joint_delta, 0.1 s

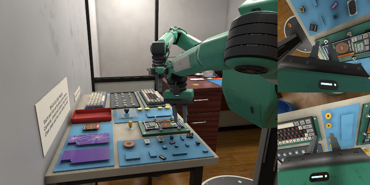R joints 132 51 -123 124 -68 78 -118, 459 -236 117, 0 0 -100, -2 100 0, 36. L joints 113 23 -108 116 112 -78 -36, 435 48 60, -11 6 -99, 84 -53 -12, 26. Torso joints 464. Base. Camera 692 735 377, -12 -95 -27, -99 13 -1

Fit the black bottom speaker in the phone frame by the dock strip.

L510518481493546506644500 B500500500
